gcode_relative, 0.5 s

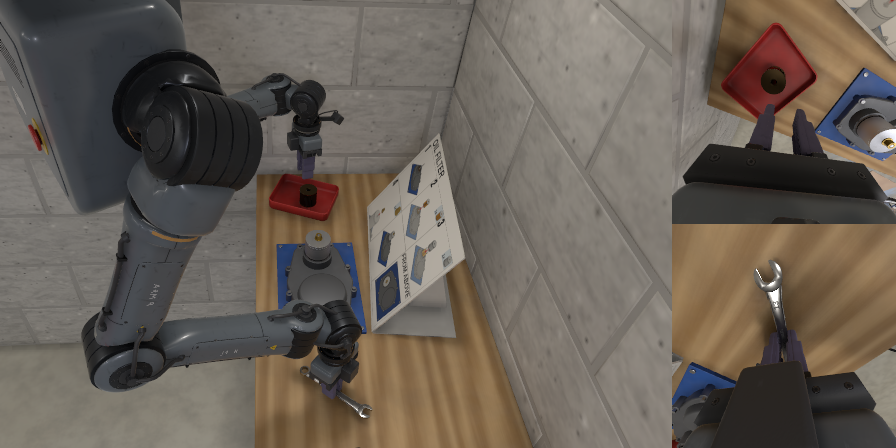R 234 -289 875, 1 -2 -100, -95 -31 0, 12. L 498 202 992, 0 0 -100, -26 -97 0, 28. Base. Camera -156 -711 1879, 47 55 -69, 80 -59 7

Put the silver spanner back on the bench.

T1 G91 G1 X-0.8 Y-0.3 Z-11.2 A0.0 B0.1 C0.1 S32.2
